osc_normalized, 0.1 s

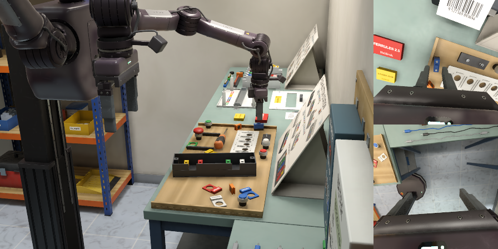R 380 -481 403, 0 0 -100, 0 -100 0, 110. L 560 473 70, -1 0 -100, 22 -97 0, 29. Base. Camera 725 -1306 711, -24 91 -35, 97 24 -4

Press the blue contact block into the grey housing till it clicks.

[0.000, 0.000, 0.000, 0.000, 0.000, 0.000, -1.00, 0.000, 0.000, 0.000, 0.000, 0.000, 0.000, 0.48, 0.000, 0.000, 0.000]
